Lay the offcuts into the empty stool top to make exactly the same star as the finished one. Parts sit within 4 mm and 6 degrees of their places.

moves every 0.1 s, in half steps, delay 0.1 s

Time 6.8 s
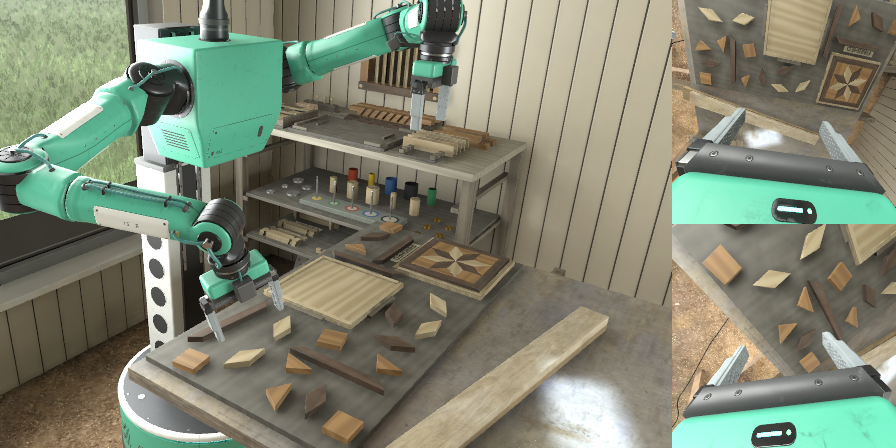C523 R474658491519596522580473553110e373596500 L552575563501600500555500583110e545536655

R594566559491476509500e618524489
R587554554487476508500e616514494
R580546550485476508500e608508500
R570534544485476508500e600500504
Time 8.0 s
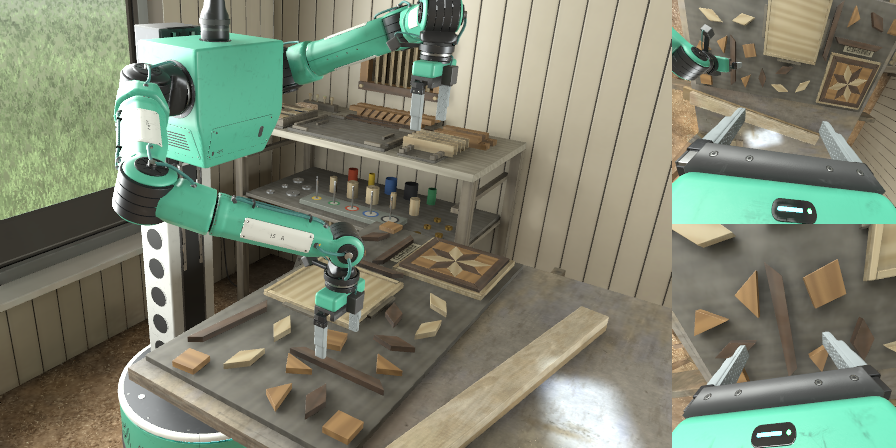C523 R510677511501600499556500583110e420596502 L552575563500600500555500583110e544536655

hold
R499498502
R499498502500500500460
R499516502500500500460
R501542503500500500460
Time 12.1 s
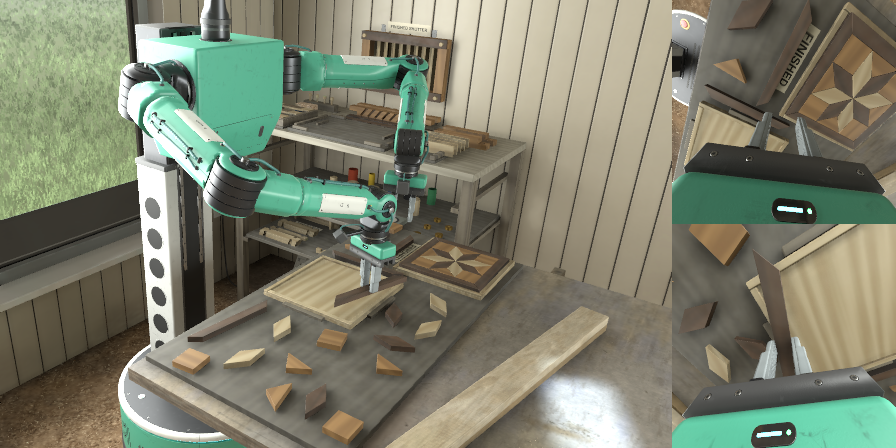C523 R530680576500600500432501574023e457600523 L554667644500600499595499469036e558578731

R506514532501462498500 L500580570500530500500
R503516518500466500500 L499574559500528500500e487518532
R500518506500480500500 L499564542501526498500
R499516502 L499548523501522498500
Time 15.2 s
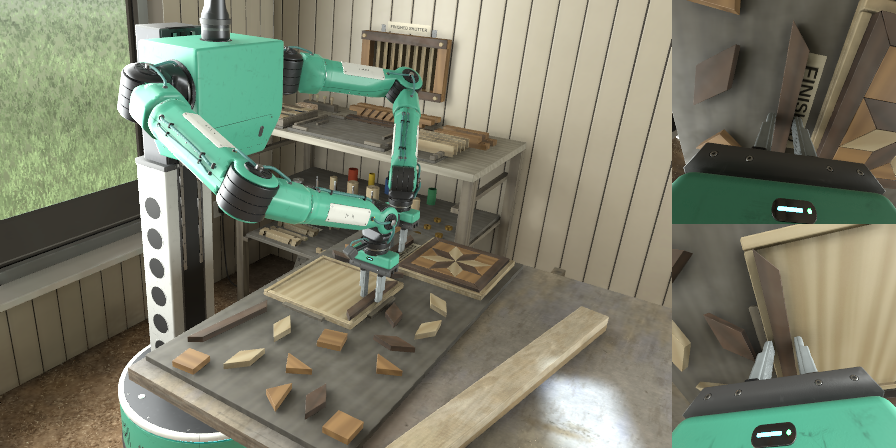C523 R532690580501600500417501556030e461605528 L554693658501600500583500445023e556587736

hold
hold
L496496499500500500494
hold
L498498499
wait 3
R498482499 L498474499
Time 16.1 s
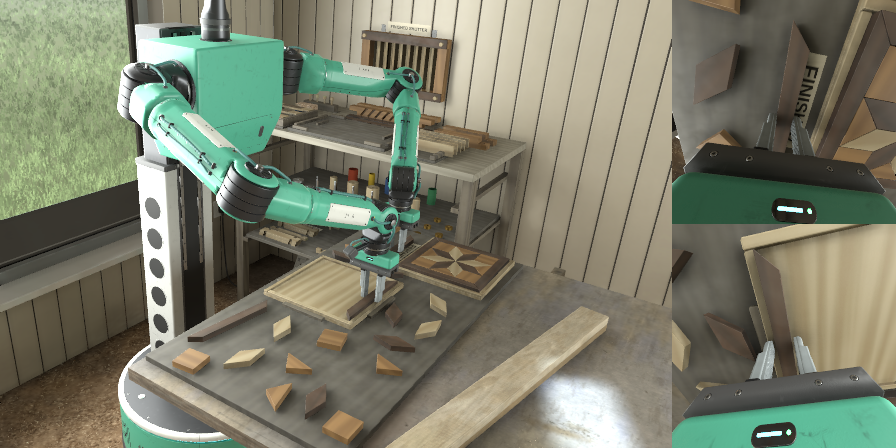C523 R532690580501600500417501556030e461605528 L554693658500600500583500445022e556587736

R494468498500500500506 L496450499
R475460492 L484440491
R451464484500502500500 L467446479e506482489
R425476473 L443462462e514492465
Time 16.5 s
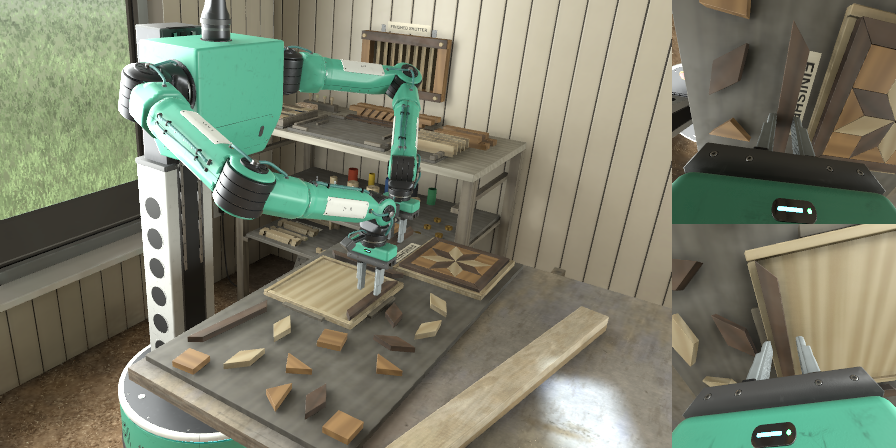C523 R527683579501600500417501556036e457601523 L551683656501600500583500445022e556583737

R408490467502502501500 L425478448e520504446
R398498464502504501500 L415490440e523512425
R399498467500504500500 L415496440
R399496468500506500500 L414498442
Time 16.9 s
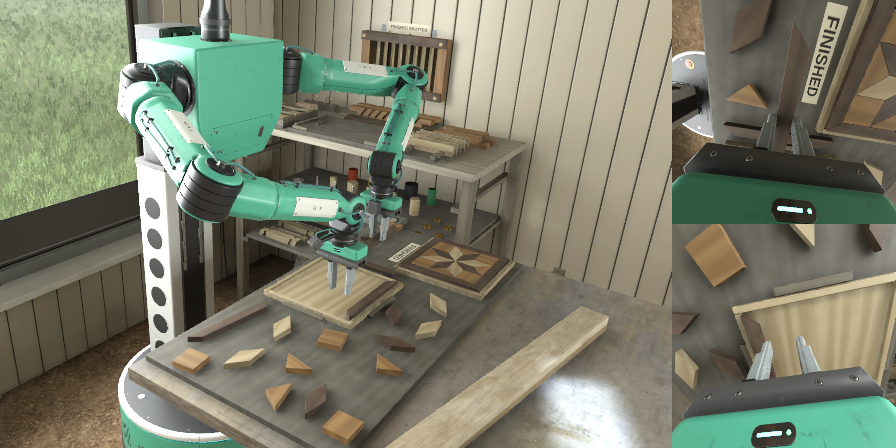C523 R507682571501600500419501558036e441599511 L535680644501600501583500445022e560585723

R399498467499506502500 L413498444
R402498465499506502500e418488462 L414498442
R401500467500506500500e415484465 L416498442
R399498467500506500500 L415498440499502502500
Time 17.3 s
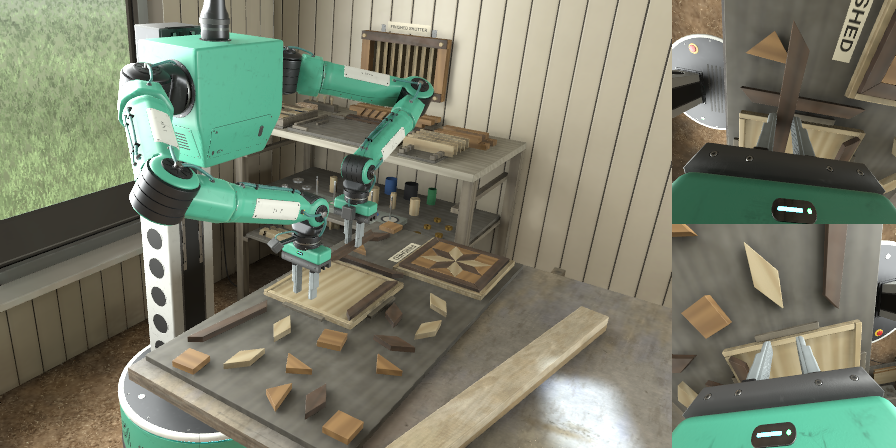C523 R486682564501600500422501562036e423596502 L517680631501600501583500445022e562592704

R399498467502506501500 L415498440
R399498467501506503500 L416498442e486526396
R401498467499504502500 L417498445e481524399
R406502471500504500500 L424500449e476524408
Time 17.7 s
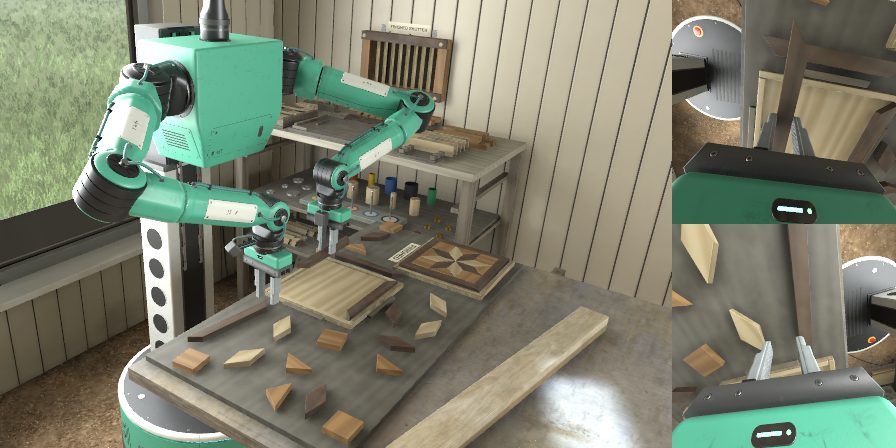C523 R465682556501600500424501565036e400593497 L499680618500600500583500444022e559598682

R418508475 L434504457
R437516481500502500500 L451514469
R460524489 L471520480
R480516496 L488520492
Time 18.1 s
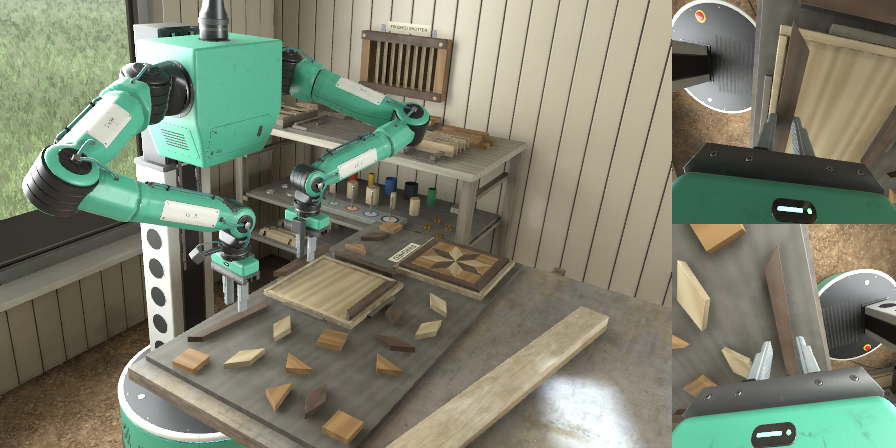C523 R451686551501600500425501566036e385592497 L488683610500600500583500444022e555603670

L496518501
L499510504
hold
hold
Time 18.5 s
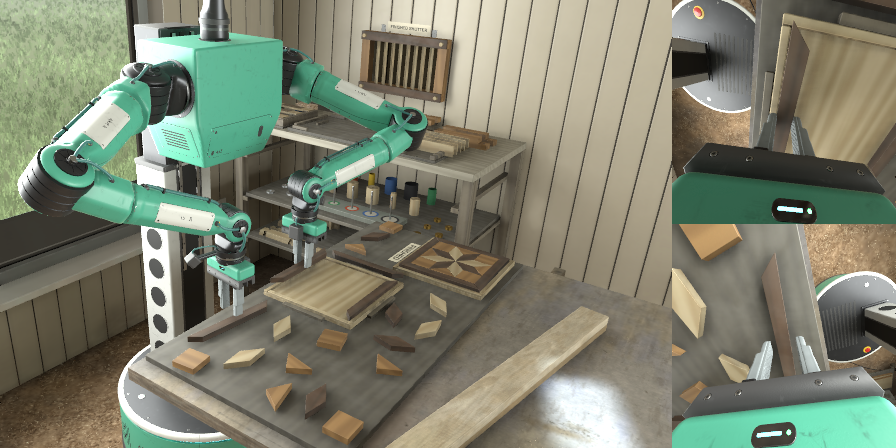C523 R450686551501600500425501566036e384592498 L488685610500600500583500444022e554605669

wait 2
R501500504 L501500504
R503500505 L502500507
R503498505
hold
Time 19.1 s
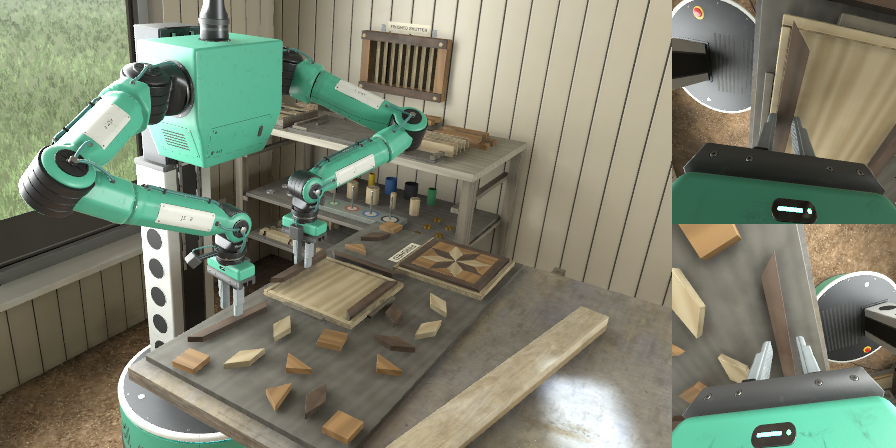C523 R450687551501600500425501566036e385593498 L488686611500600500583500444022e554605670

hold
L500504500
L501510498501498498500
L500514500
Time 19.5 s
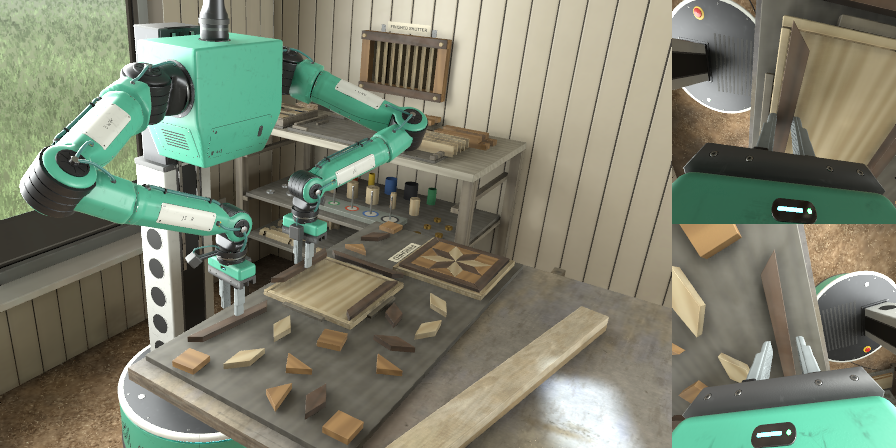C523 R450686551501600500425501566036e385593498 L488686610500600500583500444022e554606669

L499514502
L499512502
R499502502 L499510502498500499500
R500516500 L499510502
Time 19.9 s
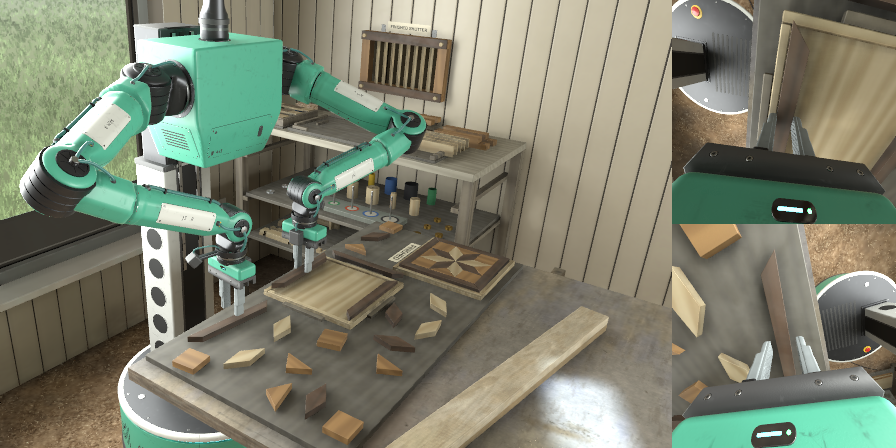C523 R450686551501600500425501566036e385593498 L488690610501600501583500445022e553607669

R501528498498502499500 L499508502
R501530498 L497504503
R500522500 L494502504
hold
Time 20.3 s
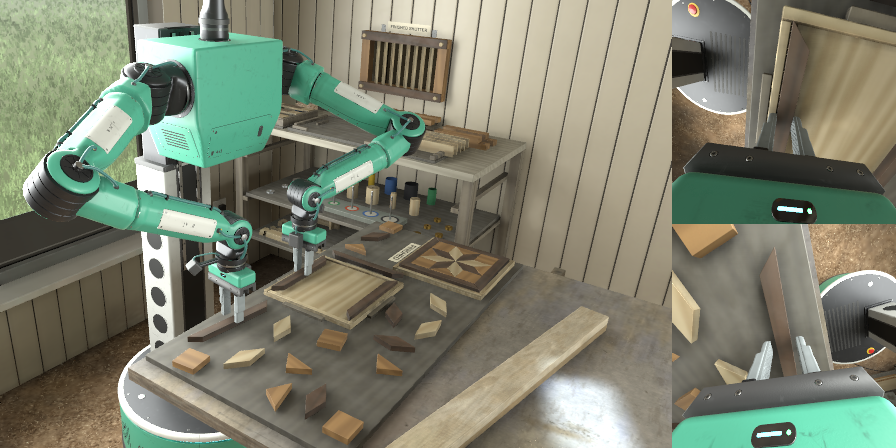C523 R451692550501600500426501567036e386595498 L488691610501600500583499445022e553608669

R499502504
hold
R499498502499500502483 L499500504500500500510
L499500504500500500507
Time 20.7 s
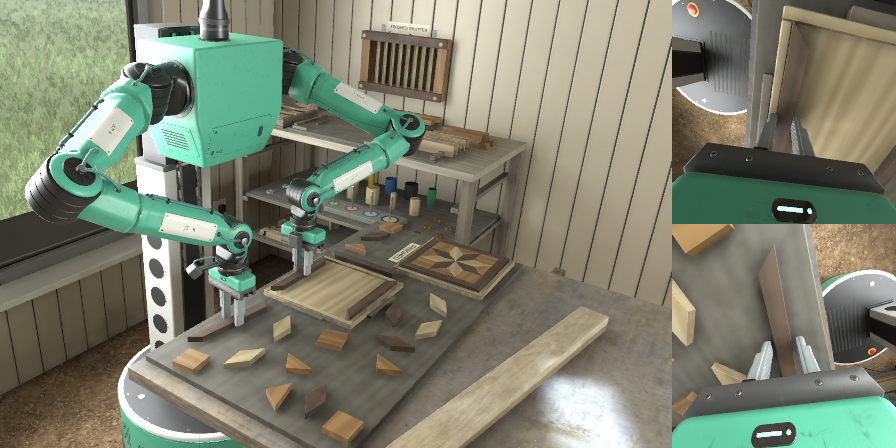C523 R451693551501600500426501567036e387596498 L488691610501600500583499445024e553608669

R499498502500500500500
R499498502
hold
hold
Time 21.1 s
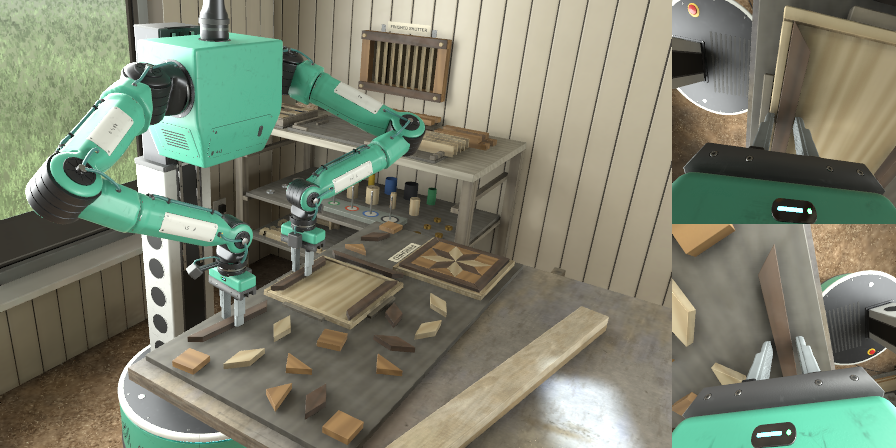C523 R451693551501600500426501567025e387596498 L488691610501600500583499444029e553609669

hold
L499498502
R499498502500500500494
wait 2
R501474503 L499484502
R501454503500496500500 L501470503500498500506
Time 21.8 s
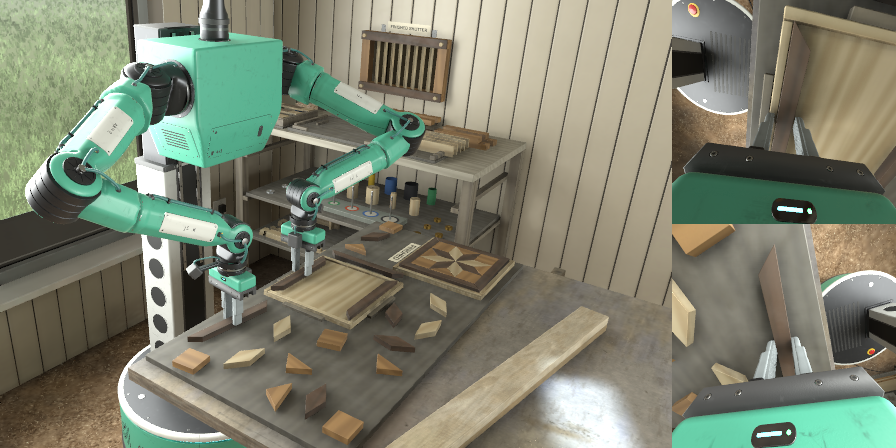C523 R451691550501600500426501567023e386595498 L488690610501600500583499445029e553608669

R503454505500484500500e499476496 L504466506500486500500
R506464506500470500500e510478495 L511472510500470500500
R516468509500464500500e523480495 L525480515500462500500
R527472515500462500500 L532486519499462502500
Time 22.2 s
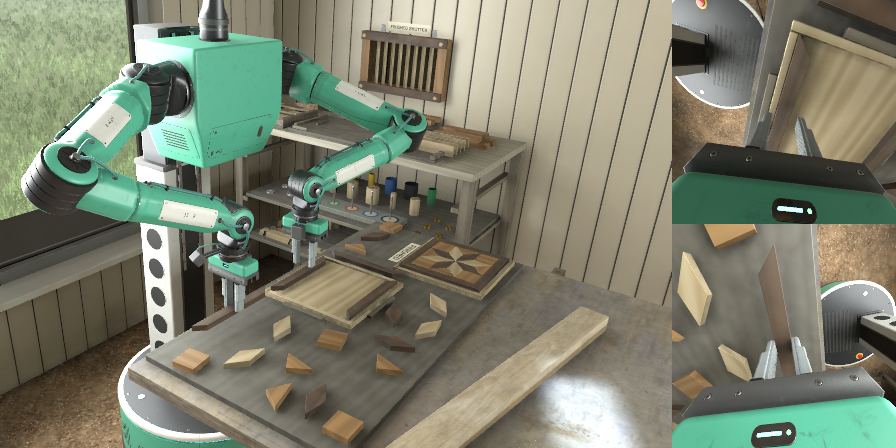C523 R452683551501600500415501552023e387590497 L490684612501600500592499461035e555606673

R535480520500462500500 L538490525500464500500
R543488523498462499500 L542494527500462500500e515492551
R545492523498462499500 L544496527500462500500
R546494526500462500500 L544498527500462500500
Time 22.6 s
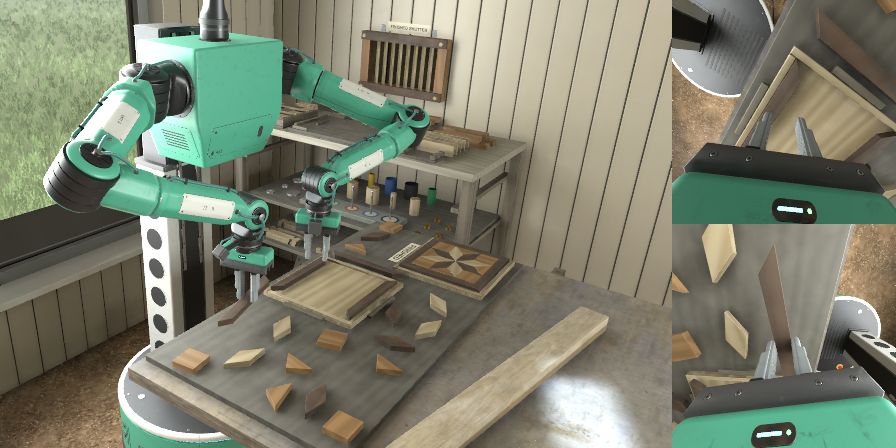C523 R461680556501600499403501526023e399590497 L499683617501600500599499487035e558605684

R546498526500462500500 L544498527500462500500
R546498526500462500500 L544498527500462500500
R547498524501462498500 L544500527500460500500
R545498523501462498500 L544500527500462500500
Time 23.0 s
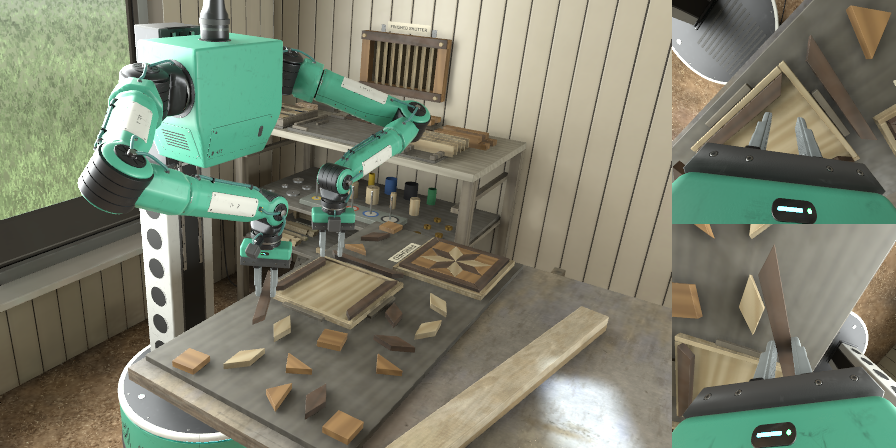C523 R471680561501600500400501498023e412590498 L509683623500600501599499516035e559605696

R545498523500462500500 L544498527498462499500
R544498525500462500500 L544498527498462499500e501490549
R544498525500462500500 L542500527500462500500
R545498523501462498500e558490517 L540500524501460498500
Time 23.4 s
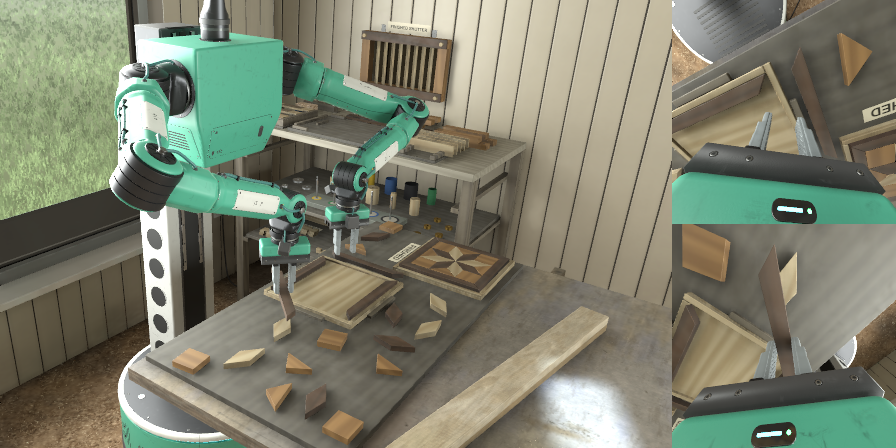C523 R481680566500600500405500469023e424590501 L518683628500600500590500544035e559603707

R544500521501462498500 L537502523500460500500
R538500519498462499500 L533504521500462500500
R532502519500462500500 L526508517500464500500
R530502516500462500500 L523512514500462500500
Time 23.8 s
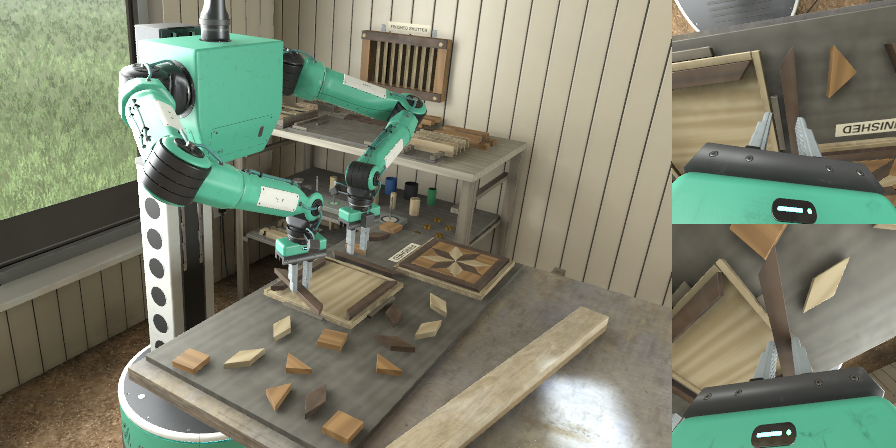C523 R490680570501600500417500444023e435588505 L525684633500600500574500567035e558604715

R525506513500462500500 L516514509500462500500
R520508511501462498500 L508516507500466500500
R512512508501464498500 L501508503500480500500e498504499
R507512504500466500500
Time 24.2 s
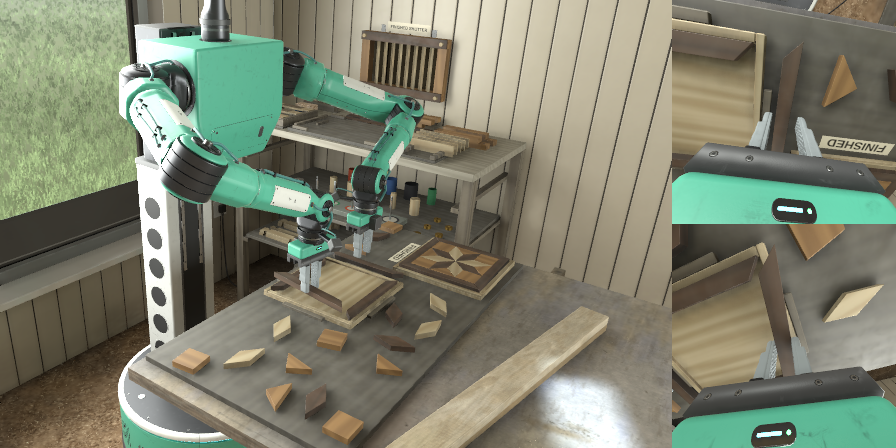C523 R494682573501600500436501423023e440588508 L528687634500600500556500583035e557606718

R503514503500478500500 L498498499
R499514502
R497510501
hold
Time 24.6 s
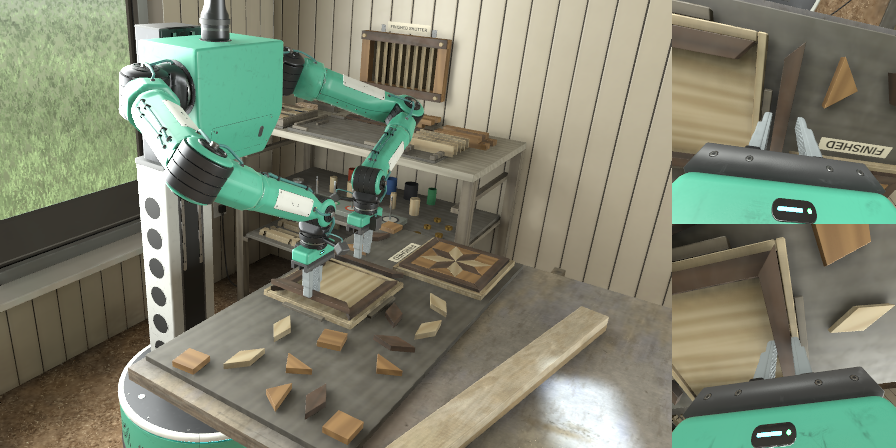C523 R495685573501600500444501417023e442589509 L528687634500600500556500583035e557606718

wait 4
R496498499 L496498499
R494498498
hold
hold
